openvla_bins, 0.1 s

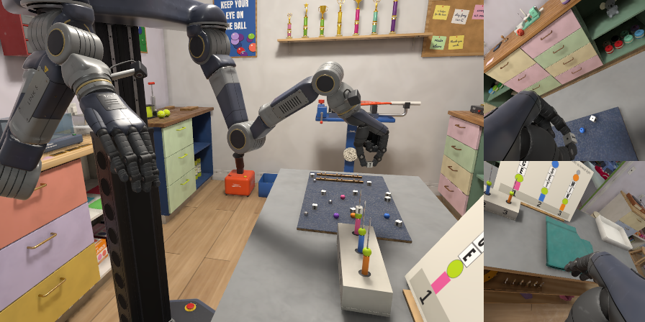R -186 22 526, 2 96 28, 75 17 -64, 96, tips 15 -12 123, 21 106 124, 4 106 125, -13 107 122, -28 104 102. L 325 0 796, 2 96 28, -100 3 -3, 3, tips 15 -34 124, 15 -60 126, 7 -44 73, -10 -40 65, -21 -39 58. Base. Camera 412, -2 -96 -28

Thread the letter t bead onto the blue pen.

128 128 128 128 128 128 255 128 128 128 128 128 128 128 128 128 128 128 128 128 128 128 120 127 111 128 134 130 0 128 128 128 128 128 128 128 128 128 128 128 128 128 128 128 128 128 128
